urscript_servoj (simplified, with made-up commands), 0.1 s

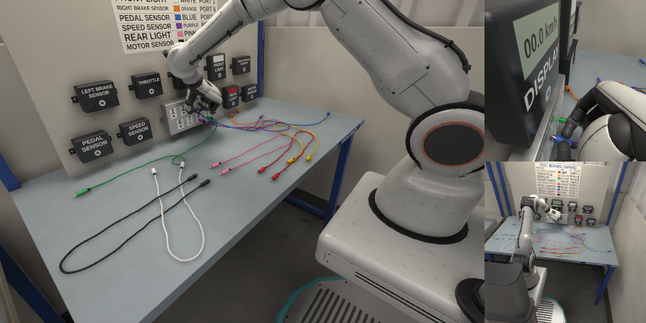R joints -4 43 75 147 -62 -24, 840 -80 97, 49 2 -87, -10 -99 -8, 0, tips 25 52 155, 27 78 157, 9 65 88, -14 61 79, -32 60 72. Torso joints 488. Base. Camera 86 503 422, 57 -64 -52, -76 -65 -2
servoj([-0.0767, 0.7577, 1.3128, 2.5644, -1.0760, -0.4194])
rq_move(255)
set_thumb([0.025, 0.052, 0.155])
set_index([0.027, 0.078, 0.157])
set_middle([0.009, 0.065, 0.088])
set_ring([-0.014, 0.061, 0.079])
set_little([-0.032, 0.060, 0.072])
set_torso([0.488])
set_base([0.000, 0.000, 0.0000])

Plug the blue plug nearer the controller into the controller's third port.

servoj([-0.0770, 0.7567, 1.3093, 2.5676, -1.0777, -0.4212])
set_thumb([0.029, 0.071, 0.144])
set_index([0.030, 0.060, 0.146])
set_middle([0.009, 0.065, 0.089])
set_ring([-0.015, 0.062, 0.079])
set_little([-0.031, 0.060, 0.071])
set_base([0.000, 0.000, 0.0003])
